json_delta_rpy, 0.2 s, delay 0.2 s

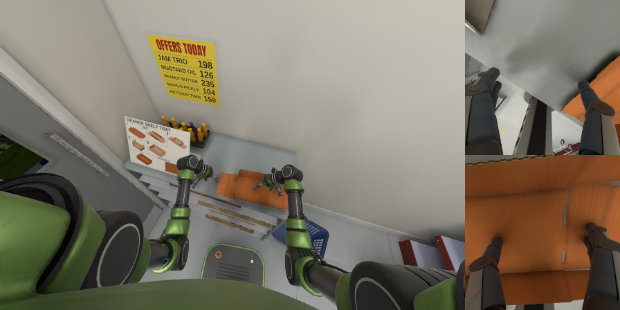R 482 -129 15, 1 -1 -100, -5 -100 1, 126, tips 0 -74 146, 12 74 147, -12 74 146. L 466 228 31, -2 8 -100, 39 -92 -8, 125, tips 0 68 148, 12 -74 147, -12 -75 146. Base. Camera 102 14 862, 57 9 -81, 16 -99 0

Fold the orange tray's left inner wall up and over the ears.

{"right": {"position": {"x": -0.1, "y": 0.3, "z": 0.1}, "grip": 0.93, "thumb": {"thumb_x": 0.0, "thumb_y": -1.6, "thumb_z": -1.0}}, "left": {"position": {"x": -0.3, "y": -7.1, "z": 8.9}, "grip": 1.00, "thumb": {"thumb_x": 0.0, "thumb_y": 3.9, "thumb_z": -1.8}}}
